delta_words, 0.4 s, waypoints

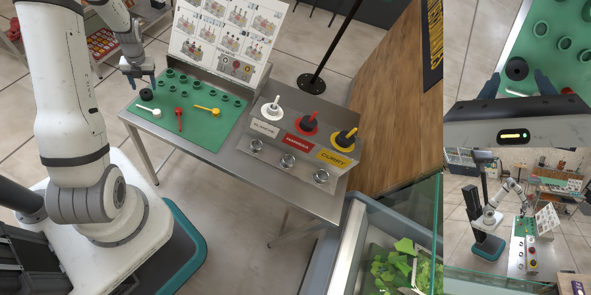R -255 621 647, 0 100 0, 100 0 7, 66. Base. Camera 687, 7 85 52, 100 -9 0

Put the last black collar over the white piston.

R left 1 down 33 near 2 tipaway 0 B500500500
